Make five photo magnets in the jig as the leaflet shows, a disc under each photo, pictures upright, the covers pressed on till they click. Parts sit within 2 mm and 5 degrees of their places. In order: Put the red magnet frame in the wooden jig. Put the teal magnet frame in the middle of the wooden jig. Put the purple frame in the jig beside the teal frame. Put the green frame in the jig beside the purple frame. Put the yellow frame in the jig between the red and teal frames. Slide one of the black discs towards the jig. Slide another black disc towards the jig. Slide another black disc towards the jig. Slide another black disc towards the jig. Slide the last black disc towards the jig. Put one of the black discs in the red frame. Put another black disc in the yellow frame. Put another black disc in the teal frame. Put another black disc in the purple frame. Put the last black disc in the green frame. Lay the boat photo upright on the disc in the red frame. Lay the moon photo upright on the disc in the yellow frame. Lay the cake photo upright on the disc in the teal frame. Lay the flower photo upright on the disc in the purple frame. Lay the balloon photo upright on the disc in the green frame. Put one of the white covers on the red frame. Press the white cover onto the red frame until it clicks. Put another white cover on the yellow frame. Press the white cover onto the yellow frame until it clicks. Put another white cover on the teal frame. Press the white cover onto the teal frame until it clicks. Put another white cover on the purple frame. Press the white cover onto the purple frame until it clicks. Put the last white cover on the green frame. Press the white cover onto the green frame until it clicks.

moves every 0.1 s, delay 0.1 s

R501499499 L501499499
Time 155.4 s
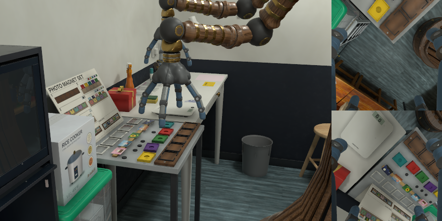C518 R503584703500600500471500404195t500390679i609500679m500609679r391500679e602522736 L506603561500600500528500596195t500610679i610500679m500390679r390500679e592539620

B502500498
L501500499 B508500492
B517500484
B525500476
B531499470
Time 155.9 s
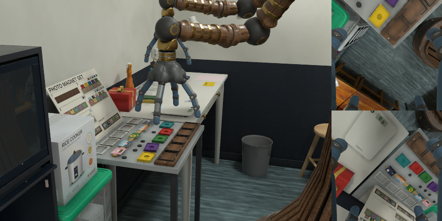C518 R501583712500600500467500406195t500390679i609500679m500609679r391500679e601522740 L498602570500600500533500594195t500610679i610500679m500390679r390500679e586539625

B536499466
B539499463
B540498462
B539498463
B536499465
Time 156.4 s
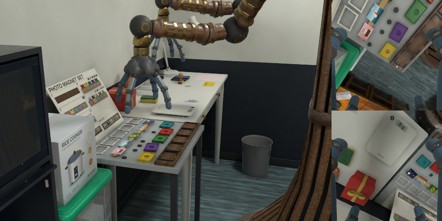C518 R497584742500600500454500411195t500390679i609500679m500609679r391500679e601522756 L475603602500600500545500589195t500610679i610500679m500390679r390500679e570539643

B531499469
B525499476
B518500483
B509500490
hold
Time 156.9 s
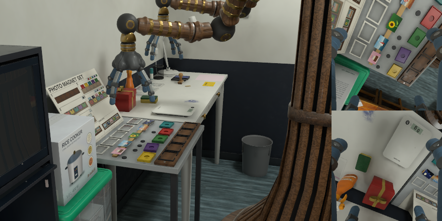C518 R497584760500600499447500415195t500390679i609500679m500609679r391500679e602522765 L463603622500600499553500585195t500610679i610500679m500390679r390500679e562539655

hold
hold
hold
hold
hold
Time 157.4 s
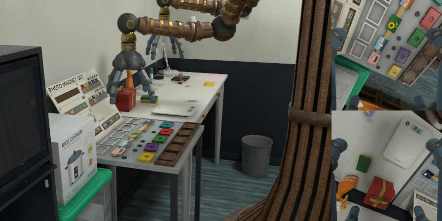C518 R498584760500600500447500415195t500390679i609500679m500609679r391500679e602522764 L464603622500600500553500585195t500610679i610500679m500390679r390500679e562539655

hold
hold
hold
hold
Li502500499r498500499
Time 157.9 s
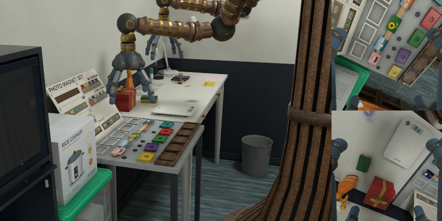C518 R498584760500600500447500415195t500390679i609500679m500609679r391500679e602522765 L464602622500600500553500585195t500610679i610500679m500390679r390500679e562539655

Li512500495r488500495
Li521500490r479500490
Li525500486r475500486
Li518500489r482500489
Li514500490r486500490
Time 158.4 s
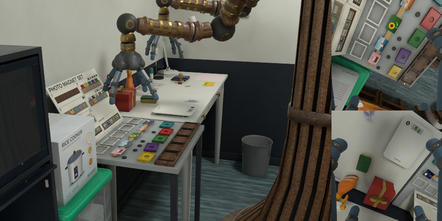C518 R498584760500600500447500415195t500390679i609500679m500609679r391500679e602522765 L464603622500600500553500585195t500610679i635500666m500390679r365500666e562539655

Li510500492r490500492
Li507500494r493500494
hold
L501500500t500495500m500506500
L503501501t500489500m500511500
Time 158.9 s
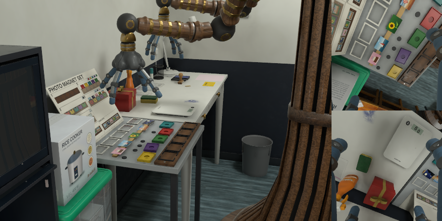C518 R498584760500600500447500415195t500390679i609500679m500609679r391500679e602522765 L464603622500600500553500585195t500608679i645500658m500392679r355500658e562539655

L505503503500502500500t500488500m500512500
L507505505500505500500t500491500m500511500
L509506507500508500500t500494500m500511500
L511508508500509500500t500495500m500511500
L513510511500511500500t500495500m500511500
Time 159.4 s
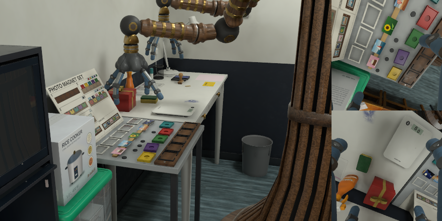C518 R498584760500600500447500415195t500390679i609500679m500609679r391500679e602522765 L468606625500600499561501579162t500593679i646500658m500411679r354500658e568542654

L515511513501512500500t500493500m500511500
L516512513501513500500t500492500m500511500
L516513514500514500500t500492500m500511500
L517513513500515500500t500492500m500512500
L517512514501515499500t500492500m500512500
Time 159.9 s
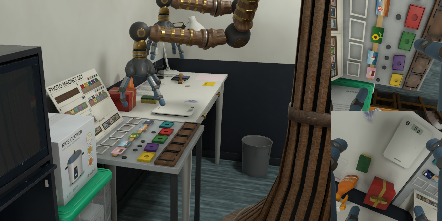C518 R498584760500600500447500415195t500390679i609500679m500609679r391500679e602522765 L476613633499600499580501560134t500581679i646500658m500428679r354500658e580547649

L516512514501515499500t500492500m500512500
L516513514500516500500t500492500m500512500
L516513514500516500500t500492500m500512500
L517513513501516499500t500489500m500512500
L517512513501516499500t500488500m500513500
